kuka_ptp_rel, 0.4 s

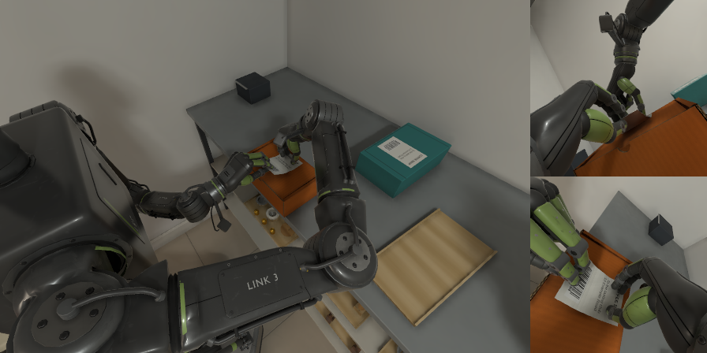R joints 73 19 -70 77 91 -68 -33, 513 28 915, 0 1 -100, 8 100 1, 26, tips 15 25 124, 24 67 125, 6 66 125, -10 41 66, -21 39 60. L joints 2 12 -55 122 -78 -59 68, 429 22 929, 88 2 -47, -47 -1 -88, 0, tips 15 -42 123, 24 -53 125, 6 -53 124, -10 -43 56, -22 -42 51. Torso joints 385. Base. Camera 183 -376 1428, 34 56 -75, 81 -58 -7

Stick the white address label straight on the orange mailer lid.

R: GRIP(14.0)
R: SET_thumb({thumb_x 0.8, thumb_y 7.4, thumb_z -1.5})
R: SET_index({index_x -1.4, index_y -4.3, index_z -1.6})
R: SET_middle({middle_x 0.0, middle_y -4.4, middle_z -1.6})
R: SET_ring({ring_x 0.0, ring_y 0.0, ring_z -3.1})
R: SET_little({little_x 0.7, little_y 0.0, little_z -3.3})
L: PTP_REL {A1 0.84, A2 -0.24, A3 0.25, A4 0.28, A5 -0.22, A6 0.36, A7 -0.52}
L: GRIP(1.1)
L: SET_thumb({thumb_x -0.6, thumb_y 11.1, thumb_z 2.9})
L: SET_index({index_x 1.0, index_y -7.9, index_z 1.7})
L: SET_middle({middle_x 0.8, middle_y -7.9, middle_z 2.1})
